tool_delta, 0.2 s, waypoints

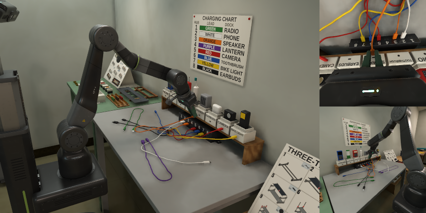R 177 487 1176, 42 88 22, -47 1 88, 11. Base. Camera 610, 0 36 93, 100 -1 0

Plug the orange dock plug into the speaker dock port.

R498500501500500500489
